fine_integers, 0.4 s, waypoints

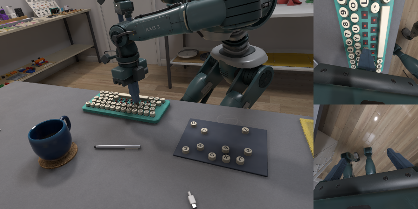R 382 -166 186, 0 0 -100, 0 -100 0, 110. L 493 199 46, -1 0 -100, -89 -46 1, 0. Base. Camera 647 794 385, -30 -80 -52, -91 41 -10
38222,-16634,18645,-31411,23,-6,11000,49263,19917,4588,26824,-16248,-68,0,0,0,0

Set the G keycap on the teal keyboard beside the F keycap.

38217,-16628,18622,-31413,19,-3,11000,48088,24554,6002,29668,-10325,-87,2300,-14,11,5
